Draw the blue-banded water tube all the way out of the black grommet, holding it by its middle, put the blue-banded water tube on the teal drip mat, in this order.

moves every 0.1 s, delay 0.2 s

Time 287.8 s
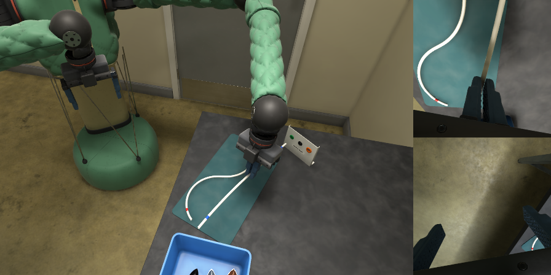C549 R426640405500600500592500539110e304599376 L532679367490599489571499430005e539601498

L490530508505503494500e492513480
L495522505505501495500e491510481
L497516502e492510483
L498513501501500498500
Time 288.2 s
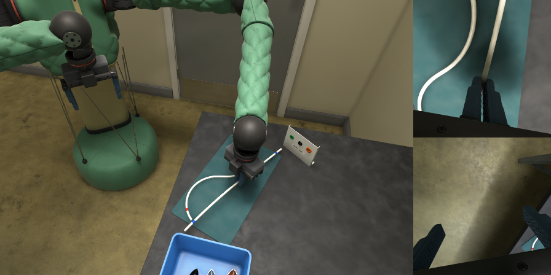C549 R426640405500600500592500539110e304599376 L528694371498600498566500425005e537604494

L499506501
hold
hold
hold
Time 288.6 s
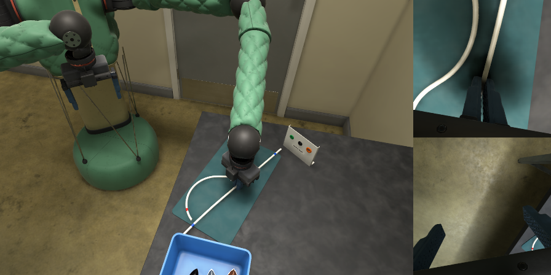C549 R426640405500600500592500539110e304599376 L528699371500600500566500425005e536605493

L499498500500500500531
hold
hold
hold
